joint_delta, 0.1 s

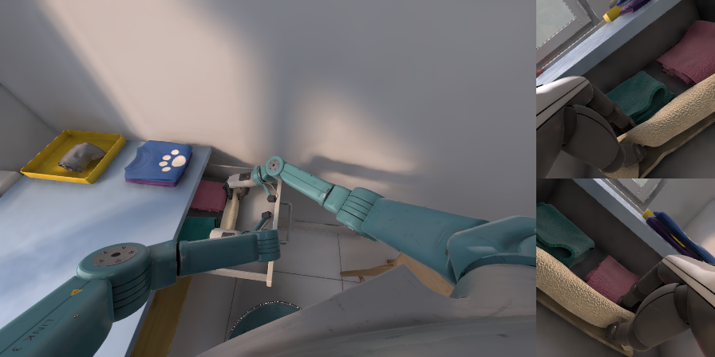R joints 46 12 -41 54 86 -44 -69, 569 -30 620, 7 33 -94, 42 85 33, 12, tips 15 30 125, 21 56 127, 4 58 126. L joints 60 -5 -108 76 23 -115 159, 420 42 621, 24 14 -96, -43 -87 -23, 12, tips 15 -30 125, 22 -56 127, 4 -58 126. Torso joints 204. Base. Head -20 54. Camera 181 -25 1247, 55 -20 -81, -34 -94 0

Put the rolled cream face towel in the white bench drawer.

R519509460505482506551529t500488499i500521498m501517499 L489511523511485504486529t500512500i499479499m500482499 B500500500
